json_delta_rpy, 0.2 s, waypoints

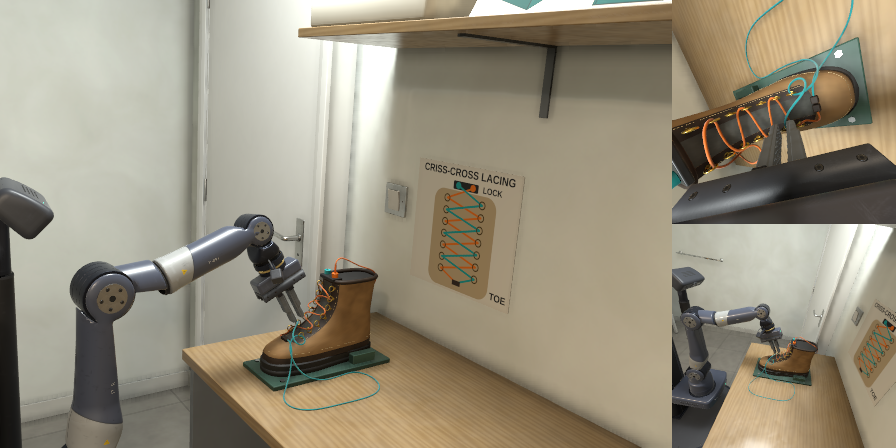R 519 7 128, 45 -12 -89, -89 1 -45, 11. Base. Camera -205 -1167 642, 56 80 -21, 83 -56 6

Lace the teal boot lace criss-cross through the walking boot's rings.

{"arm": {"position": {"x": -4.1, "y": 14.0, "z": 3.7}, "rotation": {"roll": -1.4, "pitch": 0.1, "yaw": -0.5}, "grip": 0.18}}
